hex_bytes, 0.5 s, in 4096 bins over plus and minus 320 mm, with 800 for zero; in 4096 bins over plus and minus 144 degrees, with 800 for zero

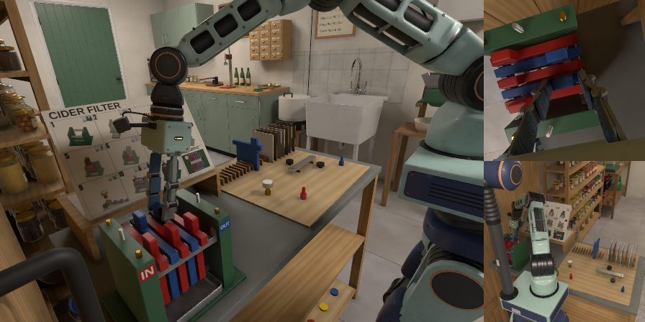R -184 289 477, -17 97 -17, -71 0 70, 48. Base. Camera 486, -2 38 93, 100 4 0

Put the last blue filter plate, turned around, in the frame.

78385C6977E37F9893A69800800800
